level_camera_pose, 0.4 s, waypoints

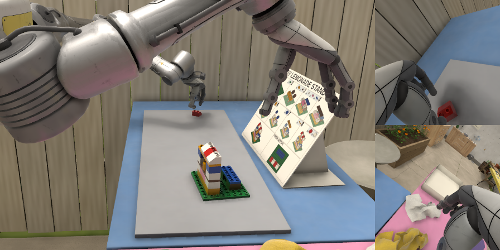R 192 185 618, 0 100 0, 100 0 8, 104, tips 9 -10 133, 25 112 135, 7 113 135, -11 113 131. L 52 487 1593, 0 100 0, -46 0 -89, 26, tips 15 -21 122, 17 -80 124, 7 -47 80, -11 -43 71. Base. Camera 538, 1 34 94, 100 -2 0
R548546404500600500600500508104t500500500i500500500m500500500r500500500 L513622648500600500454500411026t500500500i500500500m500500500r500500500 B500500500

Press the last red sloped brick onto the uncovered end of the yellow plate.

L513627648500600500454500411025
